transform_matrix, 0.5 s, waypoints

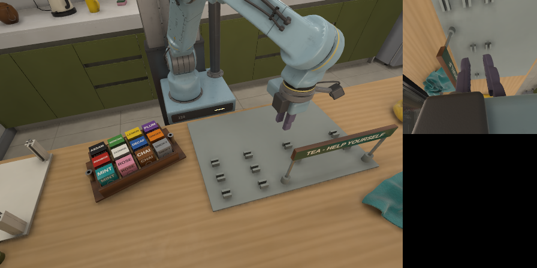R 585 176 189, 0 1 -100, -100 -7 0, 20. Base. Camera 899 -95 555, -68 12 -72, 24 97 -6
matrix: 0.070 -0.998 -0.002 0.585 -0.998 -0.070 0.006 0.176 -0.006 0.002 -1.000 0.189; gripper: 0.020
base: 0.000 0.000 0.000

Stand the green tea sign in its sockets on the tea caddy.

matrix: 0.000 -1.000 -0.003 0.653 -1.000 0.000 0.010 0.319 -0.010 0.003 -1.000 0.176
